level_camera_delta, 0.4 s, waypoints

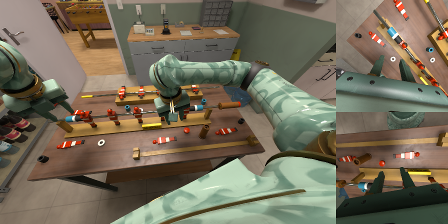R 28 368 265, 14 99 2, -95 14 -29, 43. L -375 310 248, -13 98 15, 74 0 67, 42. Base. Head -23 50. Camera 522, 0 77 64, 100 0 0

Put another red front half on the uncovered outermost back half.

R483520490493448497500 L500500500500500500501 B500500500
